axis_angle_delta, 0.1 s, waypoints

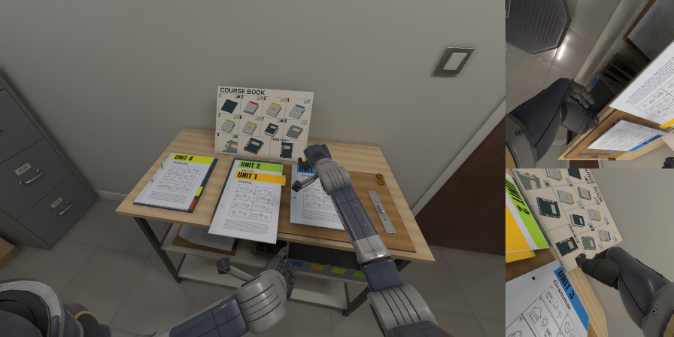R 745 -96 96, 62 -16 -77, 73 47 49, 0, tips 55 70 99, 21 68 125, 4 67 125, -13 65 122, -27 67 109. L 389 -17 32, 91 -31 -27, 25 -8 96, 26, tips 15 -26 124, 21 -67 126, 4 -67 125, -13 -68 122, -28 -70 110. Base. Camera 116 15 594, 73 14 -66, 19 -98 0

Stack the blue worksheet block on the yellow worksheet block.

right position: 5.0 -3.2 -4.1; rotation: 0.80 0.05 -0.59 24.0; thumb: 0.2 0.1 -0.1; index: 0.0 0.0 0.0; middle: 0.0 0.0 0.0; ring: 0.0 0.0 0.0; little: 0.1 0.0 0.0
left position: 0.0 -2.6 -0.3; rotation: -0.35 -0.81 -0.47 0.2; gripper: 2.6; thumb: 0.0 0.0 0.0; index: 0.0 -0.1 0.0; middle: 0.0 0.0 0.0; ring: 0.0 0.0 0.0; little: 0.0 0.0 0.0
base: 0.0 -0.1 0.0
